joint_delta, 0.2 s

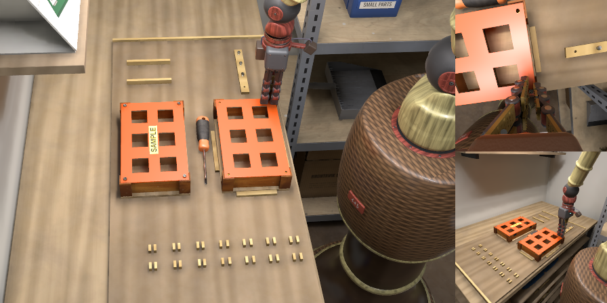R joints 54 0 40 114 1 26 -25, 267 -319 86, 0 1 -100, -50 -87 -1, 8. Torso joints 299. Base. Camera 978 624 1208, -35 -55 -75, -87 48 5

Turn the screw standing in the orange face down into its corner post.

R505500499502502499789497 B500500500
